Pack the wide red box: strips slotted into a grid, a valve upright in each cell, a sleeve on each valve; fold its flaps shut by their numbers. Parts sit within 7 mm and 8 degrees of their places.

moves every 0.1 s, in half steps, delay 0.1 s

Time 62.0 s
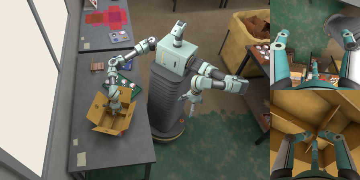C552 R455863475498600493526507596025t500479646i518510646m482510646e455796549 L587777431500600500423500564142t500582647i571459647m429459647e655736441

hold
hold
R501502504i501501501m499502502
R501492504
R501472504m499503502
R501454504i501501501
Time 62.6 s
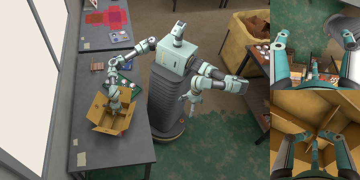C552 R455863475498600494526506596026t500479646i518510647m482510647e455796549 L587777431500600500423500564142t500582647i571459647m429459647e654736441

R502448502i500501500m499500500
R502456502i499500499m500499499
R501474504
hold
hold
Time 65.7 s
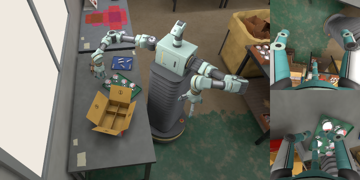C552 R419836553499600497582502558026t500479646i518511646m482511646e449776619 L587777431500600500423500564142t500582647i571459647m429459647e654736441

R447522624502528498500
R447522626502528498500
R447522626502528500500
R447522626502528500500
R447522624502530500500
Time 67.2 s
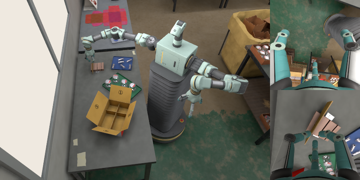C552 R387853623500600500599500511026t500479646i518511646m482511646e456778632 L587777431500600500423500564142t500582647i571459647m429459647e654736440

hold
R502496500
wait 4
R504496499
R505496497
R507496495
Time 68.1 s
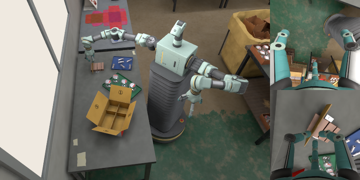C552 R387854625500600500599500510026t500479646i518511646m482511646e455778631 L587777431500600500423500564142t500582647i571459647m429459647e654736440

hold
R504496499
hold
hold
R504506501
R504516501
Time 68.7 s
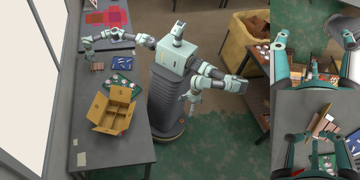C552 R387853624500600500599500510026t500479646i518511646m482511646e455778632 L587777431500600500423500564142t500582647i571459647m429459647e654736440

R504536501
R502548500
R502552498
R502546500
R504536499
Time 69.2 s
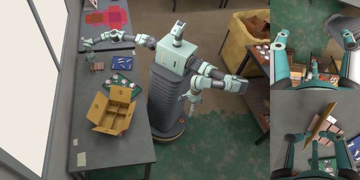C552 R387862624500600500599500510026t500479646i518511646m482511646e454782629 L587777431500600500423500564142t500582647i571459647m429459647e654736440

R504526501
R504514501
hold
hold
hold
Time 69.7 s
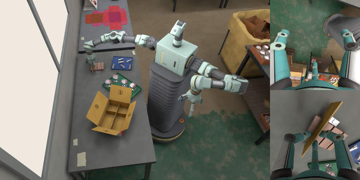C552 R387867624500600500599500510026t500479646i518511646m482511646e454785627 L587777431500600500423500564142t500582647i571459647m429459647e654736440

Rt500503500i498498500m503498500
Rt500504500i497498500m504497500
Rt500504500
Rt500504501i497498501m504497500
Rt500504500i497498500m504498500
Rt500505500i496498500m504498500
Rt500505500i496498500m505498500
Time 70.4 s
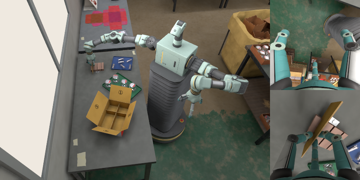C552 R387867624500600500599500510015t500485647i514508647m487507647e454785627 L587777431500600500423500564142t500582647i571459647m429459647e654736440

Rt500505500i496498500m505498500
Rt500505500i496498500m505497500
Rt500500499i496497500m500499500
Rt500499499i495497499
Ri495496499
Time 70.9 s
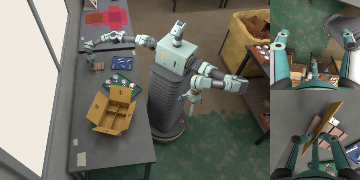C552 R387867624500600500599500510005t500489647i509506647m492506648e454785627 L587777431500600500423500564142t500582647i571459647m429459647e654736440

Rt500507498i495496497m508495496
Rt500517491i484490488m520488487
Rt500525484i475484477m529483476
Rt500526482i471483473m530482473
Rt500525484i472483474
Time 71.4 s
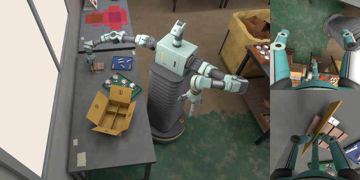C552 R387867624500600500599500510000t500491646i505504646m495504646e454785627 L587777431500600500423500564142t500582647i571459647m429459647e654736440

hold
hold
R504488499
R504478499
R504462501
R502450500
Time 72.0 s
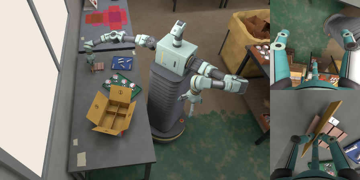C552 R387866624500600500599500510000t500491646i505504646m495504645e454784627 L587777431500600500423500564142t500582647i571459647m429459647e654736440

R502434500
R504420501
R504416499
R504418501
R502436498
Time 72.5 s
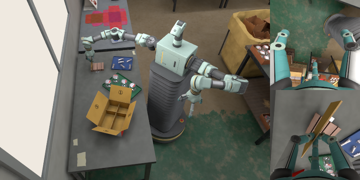C552 R387853624500600500599500510000t500491646i505504646m495504645e456778632 L587777431500600500423500564142t500582647i571459647m429459647e654736440

R504454501
R504474499
hold
R502494500
hold
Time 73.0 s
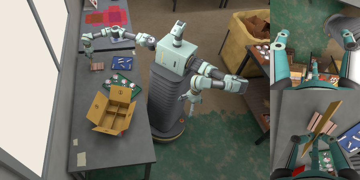C552 R387844624500600500599500510000t500491646i505504646m495504645e456775634 L587777431500600500423500564142t500582647i571459647m429459647e654736440

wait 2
B501502499
B505509497
B510519495
B516529492
B521538489
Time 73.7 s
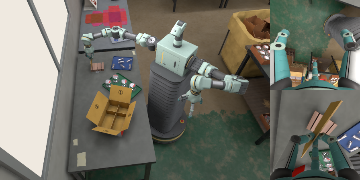C552 R389845623501600499600500510000t500491646i505504646m495504645e458775631 L587776429500600499424501565142t500582647i571459647m429459647e655736436

B525546487
B528552485
B531556484
B533558483
B533560482
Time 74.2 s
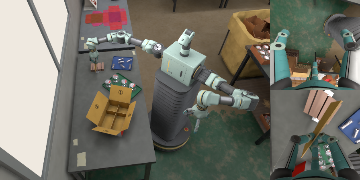C552 R402844605500600500600500505000t500491646i505504646m495504645e472775611 L591777401500600500427500568142t500582647i571459647m429459647e659737407

B533559482
B532557483
B530553485
B526548486
B522540488
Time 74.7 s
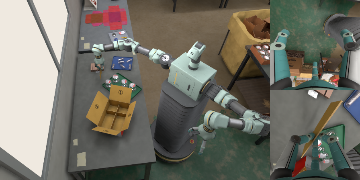C552 R417844583500600500600500499000t500491646i505504646m495504645e487775585 L593777368500600500432500573142t500582647i571459647m429459647e661736370

B517532491
B512523493
B507513496
hold
hold
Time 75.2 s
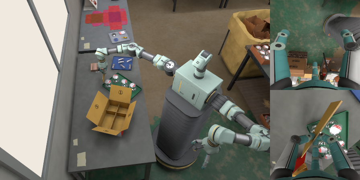C552 R425843572500600500600500495000t500491646i505504646m495504645e494775572 L593778351500600500434500575142t500582647i571459647m429459647e661736351

hold
hold
hold
hold
hold
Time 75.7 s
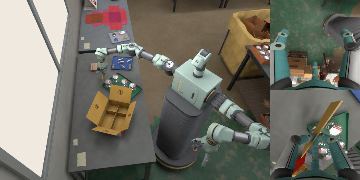C552 R424844573500600500600500495000t500491646i505504646m495504645e494775572 L593777353500600500434500575142t500582647i571459647m429459647e661736351

hold
hold
hold
hold
hold
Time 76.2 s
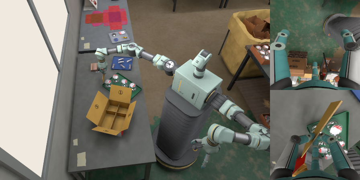C552 R424844573500600500600500495000t500491646i505504646m495504645e494775572 L593777352500600500434500575142t500582647i571459647m429459647e661736351

R506492489
R509486477500498500500
R513476456500494500500
R517468434500488500500
R522460407500482500500
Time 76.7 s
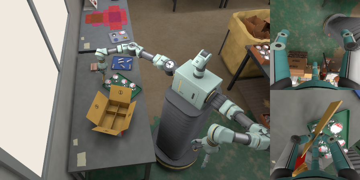C552 R425843569500600500600500497000t500491646i505504646m495504645e495775572 L593777352500600500434500575142t500582647i571459647m429459647e661736351

R526456387500474502500
R529452373498470502500
R531450372498468502500
R531450370498468500500
R531450370500466500500
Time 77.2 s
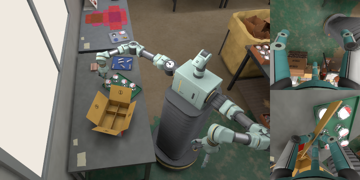C552 R430834547499600500599501514000t500491646i505504646m495504645e496773573 L593777352500600500434500575142t500582647i571459647m429459647e661736351

R529452369500466500500
R531452370500466500500
R529450369498466500500
R531452370498466500500
R531454370498466500500
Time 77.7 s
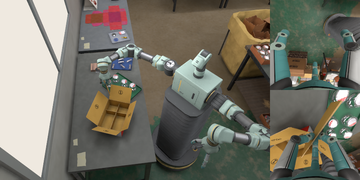C552 R436825519499600500592501538000t500491646i505504646m495504645e489774565 L593777352500600500434500575142t500582647i571459647m429459647e661736351

R531456370500466500500
R530462367500466500500
R530470365500466502500
R531482363498468502500
R532494366498468502500
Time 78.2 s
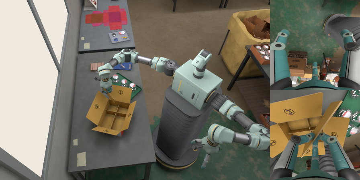C552 R442816491499600499580501560000t500491646i505504646m495504645e480773549 L593777352500600500434500575142t500582647i571459647m429459647e661736351

R531516370498468500500
R530538377500466500500
R525568395500468502500
R520592416498470502500
R515600446498478502500
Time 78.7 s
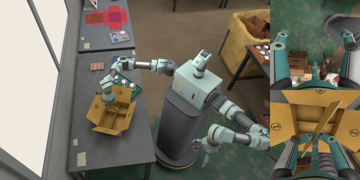C552 R448821464499600499563502578000t500491646i505504646m495504645e475775529 L593777352500600500434500575142t500582647i571459647m429459647e661736351

R510594469498484500500
R505572487
R503550496
R502526500500498502500
hold
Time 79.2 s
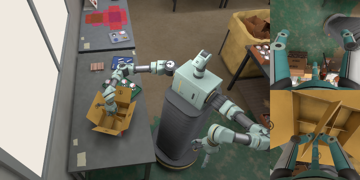C552 R450839456499600498554502584000t500491646i505504646m495504645e475785523 L593777352500600500434500575142t500582647i571459647m429459647e661736351

hold
hold
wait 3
R501498504
hold
hold
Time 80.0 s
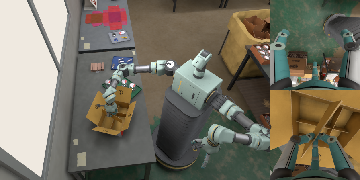C552 R450841456499600498554503584000t500491646i505504646m495504645e475786523 L593777352500600500434500575142t500582647i571459647m429459647e661736351

hold
R502506502500500498500
R502518502501500496500
R502538502
R502550502500496498500
R502548502500490500500
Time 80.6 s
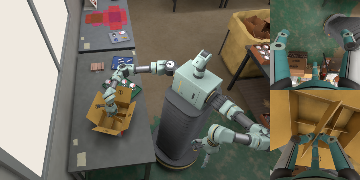C552 R450844456500600498554501584000t500491646i505504646m495504645e475787523 L593777352500600500434500575142t500582647i571459647m429459647e661736351

R502536500500482500500
R502522500498476502500
R502516500498474502500
R502512502500476502500
R502510502500478500500
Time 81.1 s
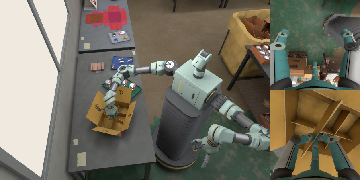C552 R450852456500600498543502590000t500491646i505504646m495504645e476791523 L593777352500600500434500575142t500582647i571459647m429459647e661736351

R502510502500482500500
R502510500500484500500
R502516500500488500500
R502520500500490500500
R502526502
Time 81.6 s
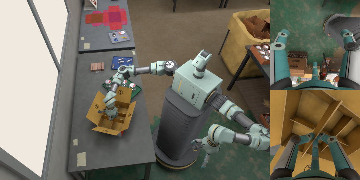C552 R450855456500600498530502595000t500491646i505504646m495504645e476792523 L593777352500600500434500575142t500582647i571459647m429459647e661736351

R502530502
R502532502
R502528502
R502518502
hold
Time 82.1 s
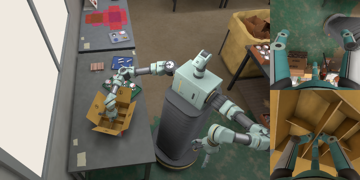C552 R450861456501600498528502596000t500491646i505504645m495504645e477795522 L593777352500600500434500575142t500582647i571459647m429459647e661736351

hold
hold
hold
Rt500513493i484490489m516490489
Rt500501500i499500500m501500500
Rt500499500i501501500m499501500
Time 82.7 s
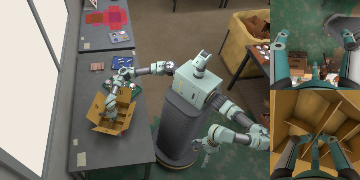C552 R450863456501600498528502596000t500490646i505504646m495504646e477796522 L593777352500600500434500575142t500582647i571459647m429459647e661736351

Rt500498499i502501499m498501499
Rt500497499i503501499m497501499
Rt500492500i507504500m492503500
Rt500489500i509505501m490505501
Rt500494501i508504501m492504501
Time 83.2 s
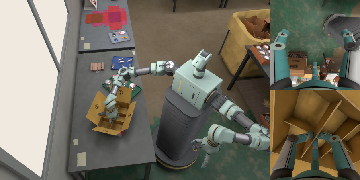C552 R450863456501600498528502596013t500483646i511508646m489507646e477796522 L593777352500600500434500575142t500582647i571459647m429459647e661736351

Rt500498500
Ri503501500m498501500
R502492500
R502482502m499500500
R502464500
R502448500
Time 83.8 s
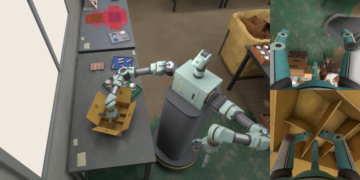C552 R450862456501600498528502596025t500479646i518511646m482511646e477795522 L593777352500600500434500575142t500582647i571459647m429459647e661736351

R499452494496500501500
R497474485491498504500
R497502483491498504500
R498524487493498505500
R501534494
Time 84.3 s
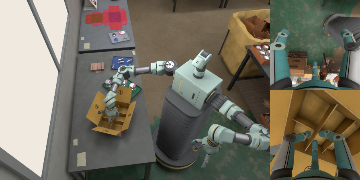C552 R449855454499600495527505596026t500479646i518511646m482511646e476792523 L593777352500600500434500575142t500582647i571459647m429459647e661736351

R502538500
R502538502
R502534502
R502524502
R502516502i500500501
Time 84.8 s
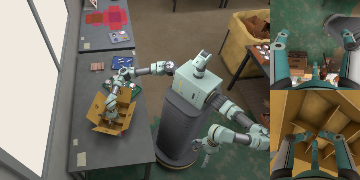C552 R449863453498600493527507596025t500479646i518510646m482510646e477797522 L593777352500600500434500575142t500582647i571459647m429459647e661736351

hold
hold
Rm499501501
Rm499502502
R502512502
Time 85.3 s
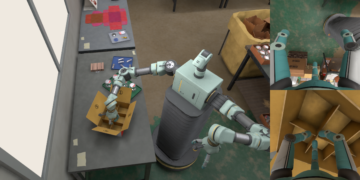C552 R449863453497600493527507596025t500479646i518510646m482510646e477797522 L593777352500600500434500575142t500582647i571459647m429459647e661736351

R502506502i501501502
R502496502m499502502
R502476502
R502458502
R502450502
R504456503i500500499m500499499
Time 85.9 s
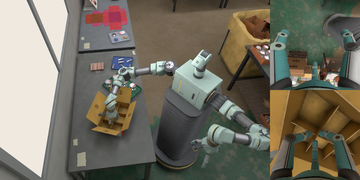C552 R449860453498600493527507596027t500479646i519511648m481512648e477795522 L593777351500600500434500575142t500582647i571459647m429459647e661736351

R504472503
hold
hold
hold
hold
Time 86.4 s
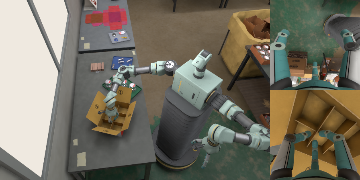C552 R449855453498600493526507596026t500479646i519511647m481511647e476792523 L593777352500600500434500575142t500582647i571459647m429459647e661736351

hold
Rt500480501i492495500m508495500
Rt500472504
Rt500470503m507496500
Rt500470499
